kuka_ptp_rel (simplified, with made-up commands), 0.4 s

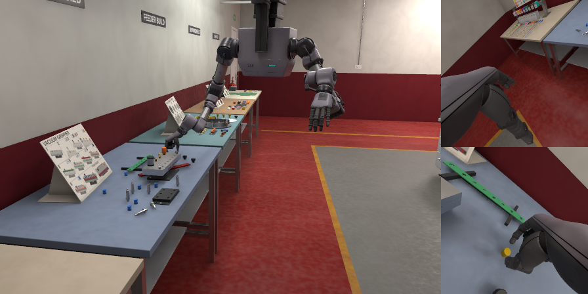R joints -38 26 96 -20 -58 103, 188 -514 41, 0 0 -100, 25 -97 0, 16, tips 15 25 124, 22 68 125, 5 43 74, -11 40 66, -27 38 59. L joints 10 30 120 26 -90 14, 498 375 335, 0 0 -100, -100 0 0, 96, tips 15 12 123, 26 -105 124, 5 -106 125, -16 -106 122, -40 -102 103. Torso joints 689. Base. Camera 2029 629 615, -89 -40 -24, -41 91 1

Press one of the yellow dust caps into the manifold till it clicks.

R: PTP_REL {A1 2.20, A2 -1.64, A3 -4.86, A4 -1.66, A5 3.02, A6 0.12}
R: GRIP(3.2)
R: SET_thumb({thumb_x 0.8, thumb_y 9.1, thumb_z -0.1})
R: SET_index({index_x -1.0, index_y -9.3, index_z -0.7})
